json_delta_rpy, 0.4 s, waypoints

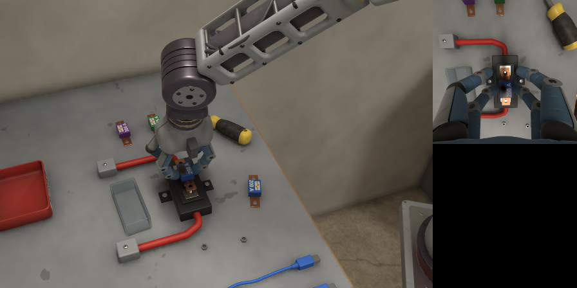R 841 -8 68, 14 -22 -97, -84 -54 0, 40, tips 18 -28 147, 18 28 147, -18 19 149, -18 -17 148. Base. Camera 643 572 715, 16 -69 -70, -97 -23 0

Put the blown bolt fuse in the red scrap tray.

{"arm": {"position": {"x": 51.2, "y": 19.2, "z": 15.0}, "rotation": {"roll": 2.9, "pitch": -0.2, "yaw": 26.4}, "thumb": {"thumb_x": 0.0, "thumb_y": 0.7, "thumb_z": 0.3}, "index": {"index_x": 0.0, "index_y": 0.4, "index_z": 0.1}, "middle": {"middle_x": 0.0, "middle_y": -6.1, "middle_z": -1.5}, "ring": {"ring_x": 0.0, "ring_y": 6.5, "ring_z": -2.1}}, "base": {"forward": 0.0, "left": 0.2, "turn_left": 0.0}}
